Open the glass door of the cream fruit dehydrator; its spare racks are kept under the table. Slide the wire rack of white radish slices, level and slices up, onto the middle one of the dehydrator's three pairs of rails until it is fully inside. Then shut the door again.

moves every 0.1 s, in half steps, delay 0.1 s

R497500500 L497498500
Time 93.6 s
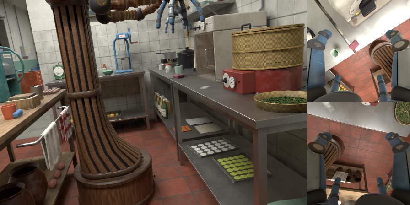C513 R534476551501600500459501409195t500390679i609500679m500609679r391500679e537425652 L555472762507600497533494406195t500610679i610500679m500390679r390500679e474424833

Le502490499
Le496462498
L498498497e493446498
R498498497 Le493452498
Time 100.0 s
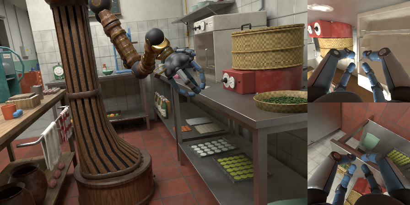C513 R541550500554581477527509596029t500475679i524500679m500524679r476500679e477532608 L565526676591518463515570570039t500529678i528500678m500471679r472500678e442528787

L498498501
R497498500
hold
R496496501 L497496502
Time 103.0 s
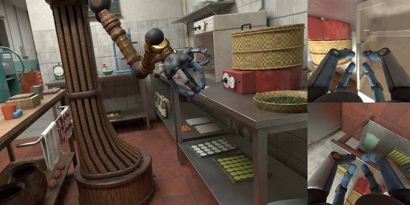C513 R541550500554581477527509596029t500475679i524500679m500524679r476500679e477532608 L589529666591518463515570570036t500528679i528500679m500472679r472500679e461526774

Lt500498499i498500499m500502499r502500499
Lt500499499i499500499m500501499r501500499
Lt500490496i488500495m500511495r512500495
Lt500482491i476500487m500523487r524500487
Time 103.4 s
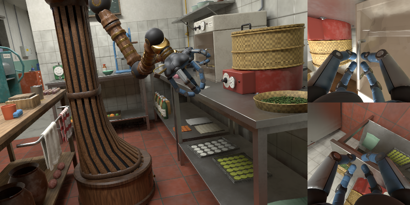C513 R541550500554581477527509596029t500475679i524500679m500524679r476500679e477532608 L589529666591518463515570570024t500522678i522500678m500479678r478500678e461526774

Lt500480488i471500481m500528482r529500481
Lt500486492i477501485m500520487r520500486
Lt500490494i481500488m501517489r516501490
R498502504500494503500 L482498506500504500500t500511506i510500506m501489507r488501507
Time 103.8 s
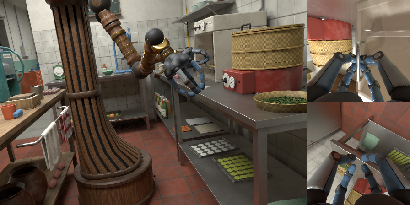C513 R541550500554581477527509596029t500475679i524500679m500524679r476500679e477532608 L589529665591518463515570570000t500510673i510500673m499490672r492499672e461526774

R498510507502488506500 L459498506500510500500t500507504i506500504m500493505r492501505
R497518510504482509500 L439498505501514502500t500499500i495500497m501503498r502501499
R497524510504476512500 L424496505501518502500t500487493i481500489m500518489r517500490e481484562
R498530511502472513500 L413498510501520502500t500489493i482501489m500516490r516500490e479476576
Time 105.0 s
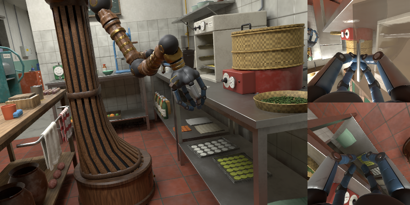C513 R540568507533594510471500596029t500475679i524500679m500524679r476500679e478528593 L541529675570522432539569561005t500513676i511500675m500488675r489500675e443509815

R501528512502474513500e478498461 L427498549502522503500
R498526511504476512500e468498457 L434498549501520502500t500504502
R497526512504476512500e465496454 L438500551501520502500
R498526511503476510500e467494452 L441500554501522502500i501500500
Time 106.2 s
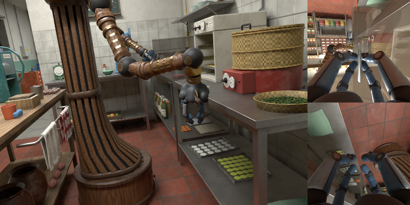C513 R539585514500597526433481572029t500475679i524500679m500524679r476500679e464523568 L500529715530527409561568540018t500519679i518500679m500482679r481500679e418460849

R498496501 L469498593502526499500
L475498594500526500500
L479500596501524502500
L483500595503524500500
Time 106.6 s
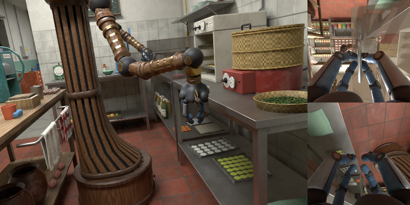C513 R539585514500597526433481572029t500475679i524500679m500524679r476500679e464523568 L492529735514529405567568530018t500519679i518500679m500482679r481500679e415447852

L490498590503524500500
L495498581503522500500
L499498566500518500500
L498500551500514500500
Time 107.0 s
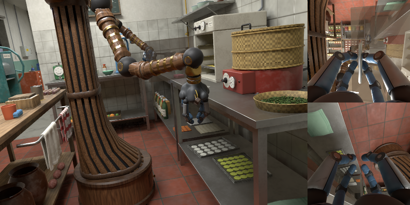C513 R539585514500597526433481572029t500475679i524500679m500524679r476500679e464523568 L489529755498531405571567520018t500519679i518500679m500482679r481500679e418439853

L498500531
hold
hold
hold
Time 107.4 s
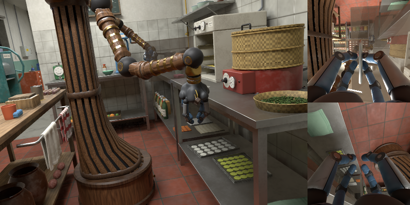C513 R539585514500597526433481572029t500475679i524500679m500524679r476500679e464523568 L489529762493531405572567516018t500519679i518500679m500482679r481500679e420438852

Lt500499499
hold
L497500500
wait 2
Lr500499500
R500500500
R500502500
R498504501e502506499 Le504502499
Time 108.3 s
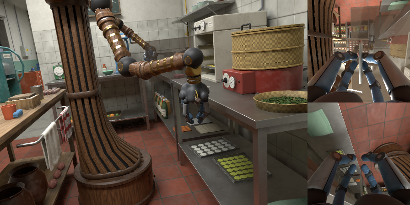C513 R539585514500597526433481572029t500475679i524500679m500524679r476500679e464523568 L489529762492531405572567516017t500519679i518500679m500482679r482500679e420438852

R497506500e500512500 L497498500
R497508500e503512500
R497510500e503512500 Lr499500501e500504500
R498514501e502514499 Lt500499500e500506500
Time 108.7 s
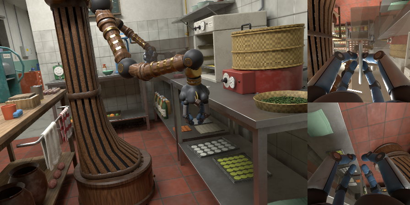C513 R539587514500597525433481572029t500475679i524500679m500524679r476500679e464525568 L489529762492531405572567516017t500519679i518500679m500482679r482500678e420439853

R498518501e502516499 Le500506500
R499518498e502518499 Lt500499500e500506500
R499520498e502522499 Le498508501
R500524500e503524500 Le497510500
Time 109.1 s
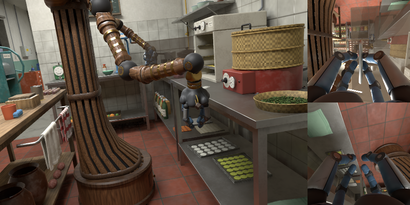C513 R539591514500597526433481572029t500475679i524500679m500524679r476500679e464529568 L489529762492531405572567516017t500519679i518500679m500482679r482500679e419439853

R498526501e503526500 Le497510500
R497526500e500528500 Le497510500
R497528500e502530499 Le497510500
R498530501e502532499 Lr499501500e496510501
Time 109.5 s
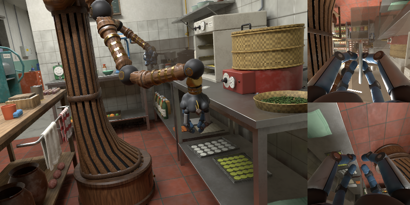C513 R539597514500597526433481572029t500475679i524500679m500524679r476500679e464535568 L489529762492531405572567516017t500519679i518500679m500482679r482500679e418441853

R498534501e502534499 Le494512499
R499534498e503536500 Le494514499
R499536498e503538500 Le494512499
R498538501e502538499 L497498500e494514499
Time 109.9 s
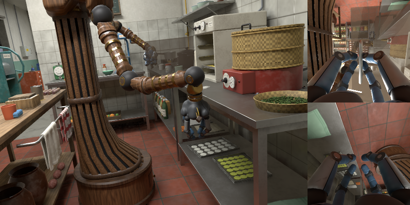C513 R539604514500597526433481572029t500475679i524500679m500524679r476500679e464542568 L489529762492531405572567516017t500519679i518500679m500482679r481500679e416443853

R498538501e500538500 Le493514498
R499538498e502538499 Lt500498499r500499500e493514498
R499540498e503540500 Le495516496
R498542501e501542502 Le495516496
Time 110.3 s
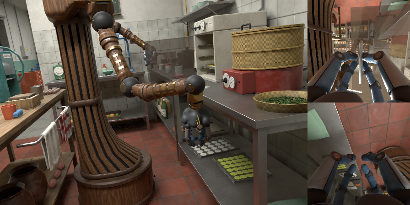C513 R539613514500597526433481572029t500475679i524500679m500524679r476500679e464551568 L489529762492531405572567516018t500519679i518500679m500482679r481501679e414445852

R498544501e500542500 Le495516496
R498544501e500540500 Le492516496
R499544498e503538500 Le492516496
R499542498e503538500 Le494516495
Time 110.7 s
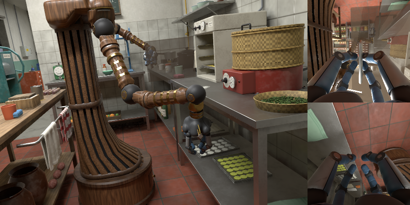C513 R539623514500597526433481572029t500475679i524500679m500524679r476500679e464560568 L489529762492531405572567516017t500519679i518500679m500482679r482500679e412448851

R500540500e500540500 Le494516495
R498540501e500542500 Le494518495
R497540500e500542500 Le494518495
R498540501e500540500 Le494518495
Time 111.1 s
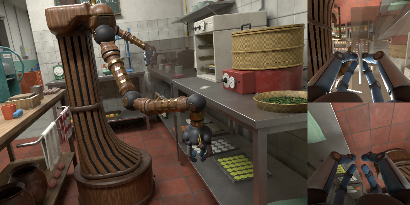C513 R539633514500597526433481572029t500475679i524500679m500524679r476500679e464570568 L489529762492531405572567516017t500519679i518500679m500482679r482500679e410451850

R500538500e503538500 Le495516494
R499538498e503538500 Le495518494
R499538498e502540499 Lr499500501e494518492
R498540501e500542500 Lt500499499e494518492
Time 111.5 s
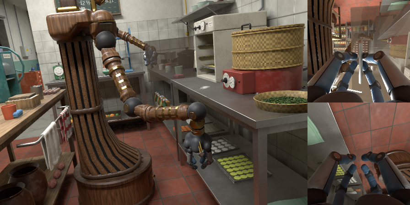C513 R539642514500597526433481572029t500475679i524500679m500524679r476500679e464578568 L489529762492531405572567516017t500519679i518500679m500482679r482500679e407454848

R498540501e500542500 Le492520493
R498540501e500540500 Le494520492
R500538500e502540499 Le494520492
R500538500e503540500 Lt500498499e494520492
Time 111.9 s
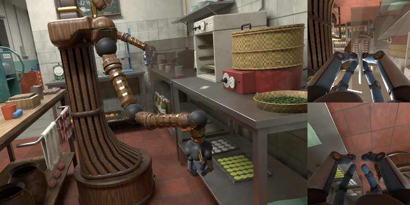C513 R539651514500597526433481572029t500475679i524500679m500524679r476500679e464588568 L489529762492531405572567516018t500519679i518500679m500482679r482500679e405457846

R499538498e503540500 Lr499500501e494520492
R497538500e500540500 Le496520491
R498536501e500540500 Le496520491
R500534500e500540500 Le496520491
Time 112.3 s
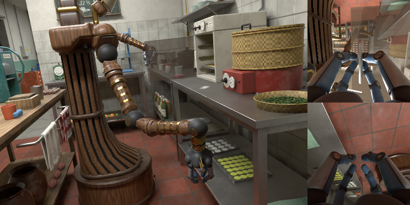C513 R539660514500597526433481572029t500475679i524500679m500524679r476500679e464597568 L489529762492531405572567516017t500519679i518500679m500482679r482500679e403460844

R500532500e502540499 Lr498500500e496520491
R500530500e502538499 Le496520491
R498528501e500534500 Le497518492
R498526501e500528500 Le498516494
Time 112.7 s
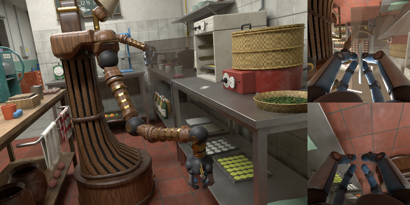C513 R539668514500597526433481572029t500475679i524500679m500524679r476500679e464606568 L489529762492531405572567516017t500519679i518500679m500482679r482500679e400464841

R497524500e502524499 Lr498500501e499516496
R499522498e502522499 Le499514496
R500520500e502522499 Le501514494
R500520500e501520502 L498502501e500512497
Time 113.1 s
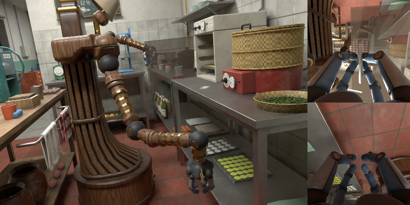C513 R539673514500597526433481572029t500475679i524500679m500524679r476500679e464611568 L489529762492531405572567516017t500519679i518500679m500482679r481500679e399467839

R498516501e501516502 L498502501500500500500e500510497
R498514501e500514500 Le500510497
R500512500e500512500 L497500500
R500508500e502510499 Lt500499500
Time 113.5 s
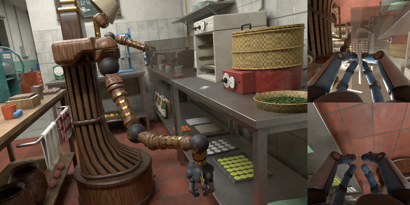C513 R539677514500597526433481572029t500475679i524500679m500524679r476500679e464615568 L489529762492531405572567516017t500518678i518500679m500482679r481500679e398469838

R500504500
R497504500
hold
Lr499500501
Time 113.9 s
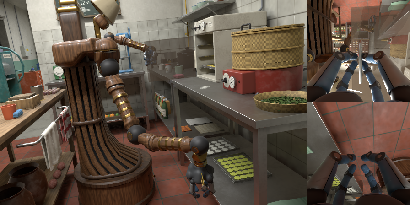C513 R539679514500597526433481572029t500475679i524500679m500524679r476500679e464617568 L489529762492531405572567516017t500518679i518500679m500482679r481500679e398469838

R500498500
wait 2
R502502526499498498500e486512508
R505504554e470522517
R507506577498496497500e461528524
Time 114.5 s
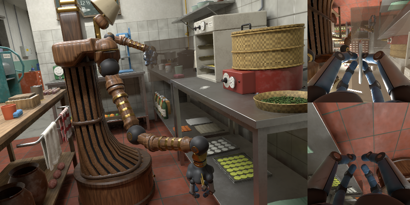C513 R540679516500597525432482571029t500475679i524500679m500524679r476500679e463618568 L489529762492531405572567516017t500518679i518500679m500482679r481500679e398470838

R511506592499496496500e456528528
R511510602499496496500e457526530
R513510605499494496500e466526538
R513508608501494494500e478528551 Lr499500500
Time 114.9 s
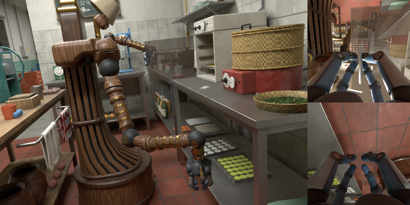C513 R542681535502597523430485570029t500475679i524500679m500524679r476500679e453624575 L489529762492531405572567516017t500518679i518500679m500482679r481500679e398470838

R513508608501496494500
R512510606499496496500
R513510605499494496500 Lt500500499
R513510605499494496500
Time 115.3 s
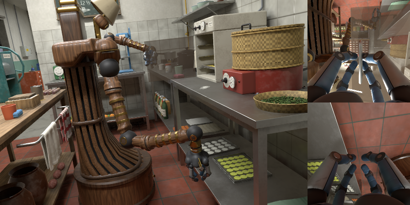C513 R545683559505598522427489567029t500475679i524500679m500524679r476500679e449631588 L489530762492531405572567516017t500518679i518500679m500482679r481500679e398470838

R512510606499496496500
R512508606499494496500
R513508605499494496500 Lt500499500
R513510605499496496500
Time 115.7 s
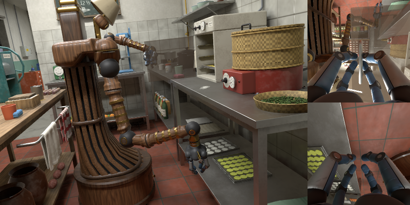C513 R548685583507598521424492564029t500475679i524500679m500524679r476500679e446634602 L489530762492531405572567516017t500519678i518500679m500482679r481500679e398470838

R512510606499496496500
R512508606498494494500 Lr500500501
R512508603498494494500 Lt500500501
R512508606499494496500
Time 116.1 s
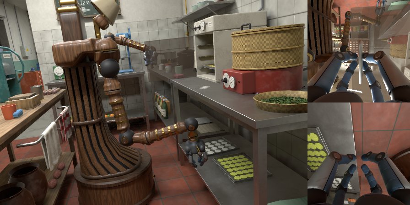C513 R551687607510598519421496561029t500475679i524500679m500524679r476500679e443636612 L489530762492531405572567516017t500518679i518500679m500482679r481500679e398470838

R513510605499496496500
R512510606498496494500
R513508605498494494500 Lt500499499
R513508605499494496500 Lr499499500
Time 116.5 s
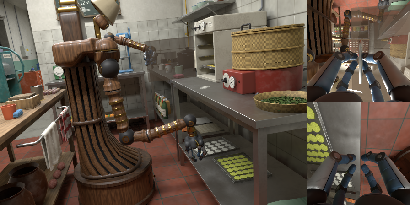C513 R554689630512598518419500558029t500475679i524500679m500524679r476500679e442637617 L489530762492531405572567516018t500519680i518500679m500482679r482500680e398470838

R512508603499496496500e517498490 Lr500500499
R512508606500496493500e524496485
R514508602500494493500e534492482 Lt500499499
R513508605501494494500
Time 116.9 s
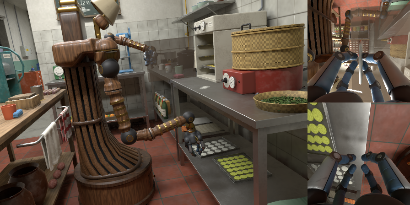C513 R557691654515598516417504555029t500475679i524500679m500524679r476500679e447636616 L489530762492531405572567516017t500519679i518500679m500482679r482500679e398470838

R513508605501494494500
R512506603498494494500
R512506603499496496500
R513506598501496494500
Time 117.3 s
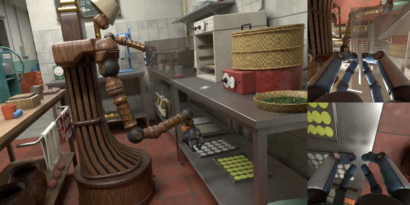C513 R560693678517597515414508551029t500475679i524500679m500524679r476500679e459633613 L489530762492531405572567516017t500519679i518500679m500482679r482500678e398469838

R511506589501496494500
R509504573502496496500
R508500554502496496500e530490520 Lt500499500
R505498526
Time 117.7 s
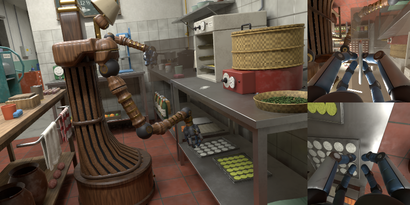C513 R562695698520597514413511549029t500475679i524500679m500524679r476500679e473628616 L489530762492531405572567516017t500519679i518500679m500482679r482500678e398469838

R502498506
hold
hold
hold
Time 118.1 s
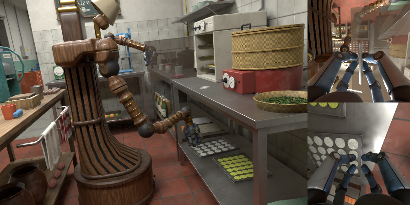C513 R563695701521597515413511548029t500475679i524500679m500524679r476500679e475628617 L489530762492531405572567516017t500519679i518500679m500482679r482500678e398469837

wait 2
R502498499
hold
R500498497
hold
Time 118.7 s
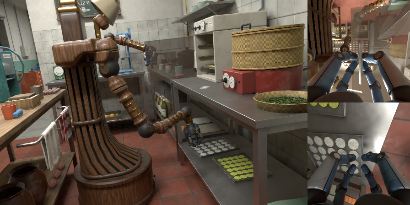C513 R563695701521597515413511548029t500475679i524500679m500524679r476500679e475628617 L489530762492531405572567516017t500519679i518500679m500482679r482500678e398469837

hold
R498520511
R496542525
R495560536
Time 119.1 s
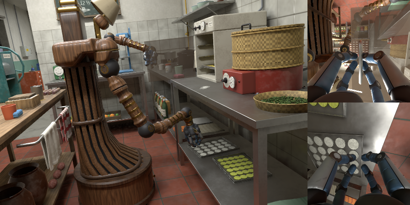C513 R563697702521597515413511548029t500475679i524500679m500524679r476500679e475628618 L489530762492531405572567516017t500519679i518500679m500482679r482500678e398469838

R494568539
R496558525
R499540508
R497530500
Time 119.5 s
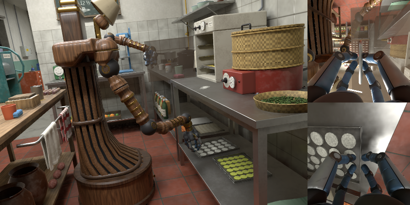C513 R562711709520597514413511548029t500475679i524500679m500524679r476500679e479626623 L489530762492531405572567516017t500518679i518500679m500482679r482500678e398469837

R489526496
R477516492
R467506490
R459502488
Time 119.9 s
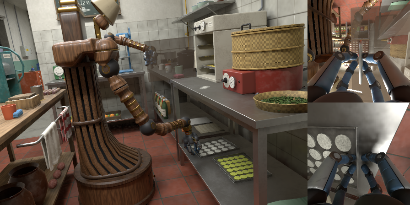C513 R560717709521597515413511548030t500475679i523500678m500524679r475500679e476627623 L489530762492531405572567516017t500518679i518500679m500482679r482500678e398469837

R455502486 Lt500499499
R450502487i503501501
R446502485
R445502483i504501502
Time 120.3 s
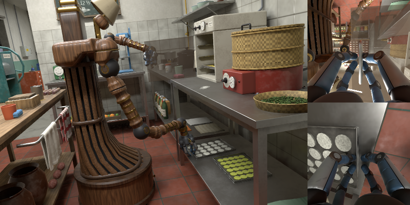C513 R551717706521597515413511548030t500475679i522499678m500524679r475500679e464632621 L489530762492531405572567516017t500519679i518500679m500482679r482500678e398469838

R445500483i505501502
R445500483
R444500485499500498500i500500499r500501499 Lt500499500
R445498483i498500499
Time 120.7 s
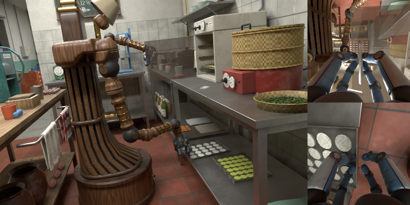C513 R539717703521597516413511548030t500475679i527500680m500524679r475499679e446636625 L489530762492531405572567516017t500519679i518500679m500482679r482500678e398470838

R446498485r501501499
R449492486
R456484488e431492541
R477470492e464494525
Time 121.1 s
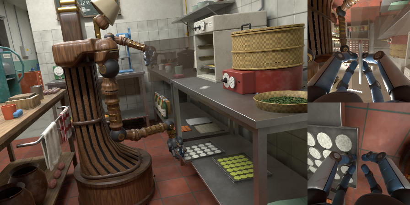C513 R527716700521596516413511548030t500475679i525500679m500524679r475500679e424637635 L489530762492531405572567516017t500519679i518500679m500482679r482500678e398470838

R502458496e501500502
R534452489500500503500e549506476
R560454480501500504500
R566470478502500509500
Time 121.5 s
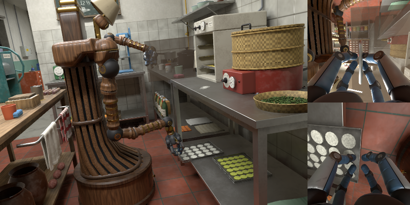C513 R528708698521597515413511548030t500475679i525500679m500524679r475500678e422636637 L489530762492531405572567516017t500519679i518500679m500482679r482500678e398469838

R562488479501498512500
R564494479501498512500e618490437
R573494478504500512500
R580494477505498514500
